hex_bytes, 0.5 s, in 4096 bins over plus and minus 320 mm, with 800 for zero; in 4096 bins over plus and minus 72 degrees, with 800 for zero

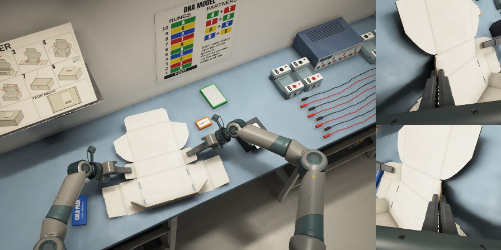R 89 1642 862, -71 69 -11, 58 67 46, 3. L -182 1641 771, 64 69 34, 74 -67 -2, 3. Base. Camera 1685, 4 85 52, 100 -5 0

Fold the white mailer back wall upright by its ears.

7787FD7DA8758393DBFFF77B80A7D978C83CC17FFF800800800
